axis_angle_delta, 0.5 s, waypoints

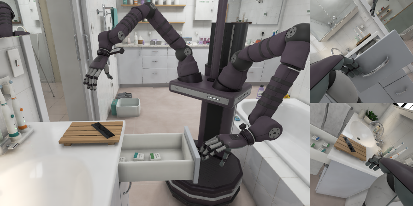R 657 -278 254, 0 0 -100, 89 45 0, 114, tips 15 -48 120, 21 134 123, 4 134 123, -13 134 119, -31 134 100. L 562 311 43, 38 -32 -87, -66 56 -50, 99, tips 15 15 140, 21 -99 141, 4 -99 141, -13 -99 137, -28 -104 121. Camera 1197 576 564, -68 -62 -39, -67 74 0

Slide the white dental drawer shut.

right position: 0.0 0.0 0.0; thumb: 0.0 -0.1 0.0; index: 0.0 0.0 0.0; middle: 0.0 0.1 -0.1; ring: 0.0 0.0 0.0; little: 0.0 0.0 0.0
left position: 7.5 -7.2 -0.2; rotation: -0.46 -0.60 -0.65 1.9; gripper: 11.4; thumb: 0.0 1.0 -0.3; index: 0.0 -1.3 -0.1; middle: 0.0 -1.3 -0.1; ring: 0.0 -1.1 -0.1; little: 0.0 -0.7 -0.3
